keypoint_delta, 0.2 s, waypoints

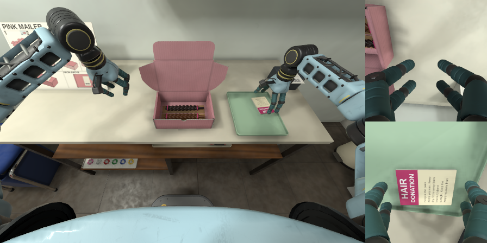R 398 477 440, 0 100 0, -15 0 99, 112, tips 18 -65 131, 19 65 131, -19 65 131, -19 -66 131. L -240 349 377, 0 97 24, -100 2 -9, 33, tips 19 25 131, 19 -25 131, -19 -24 131, -19 25 131. Base. Head 0 56. Camera 1280, 0 83 55, 100 0 0

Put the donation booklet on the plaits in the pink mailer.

R500523500499500500502500500t500501501i500500500m500500500r500500500 L500500500505500500496500500t500500500i500500499m500499500r500500500 B500500500
